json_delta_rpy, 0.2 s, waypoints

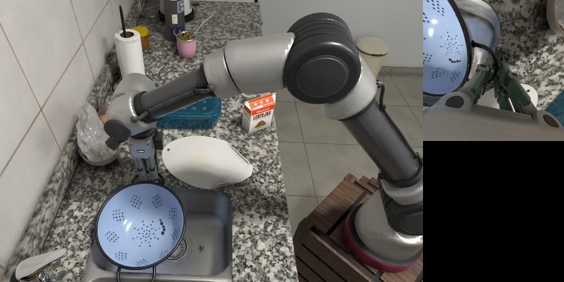R 609 -603 52, 2 1 -100, -66 -75 -2, 15. Camera 861 -99 732, -48 -50 -72, -73 68 2

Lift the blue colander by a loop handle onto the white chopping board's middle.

{"arm": {"position": {"x": 6.4, "y": 7.5, "z": 45.1}, "rotation": {"roll": 4.7, "pitch": -3.7, "yaw": -0.2}, "grip": 0.00}}
